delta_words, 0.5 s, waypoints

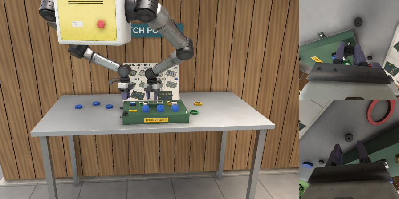R 16 546 1610, 0 100 0, 92 0 -39, 42. L -156 513 1531, 0 100 0, 42 0 91, 26. Base. Camera 614, 0 33 94, 100 0 0

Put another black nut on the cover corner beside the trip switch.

R right 0 L down 22 away 1 tipaway 0 close 26 B500500500
